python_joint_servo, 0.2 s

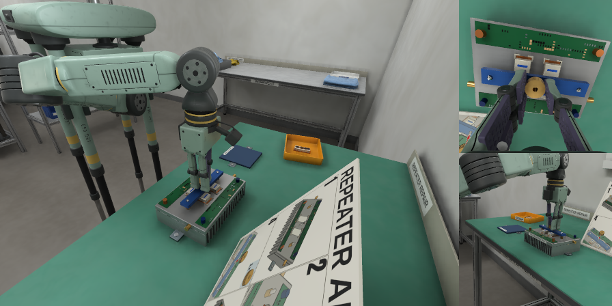R joints 61 112 -82 95 -67 95 18, 724 -84 92, 0 0 -100, -33 94 0, 23. Torso joints 581. Base. Camera 1020 -356 410, -54 66 -52, 76 64 3
arm.servo_j([1.062, 1.959, -1.430, 1.659, -1.171, 1.665, 0.311])
arm.gripper.move(0.023)
torso.move(0.581)
base.move(0.000, 0.000, 0.000)

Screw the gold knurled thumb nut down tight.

arm.servo_j([1.062, 1.970, -1.436, 1.656, -1.161, 1.660, 0.812])
arm.gripper.move(0.000)
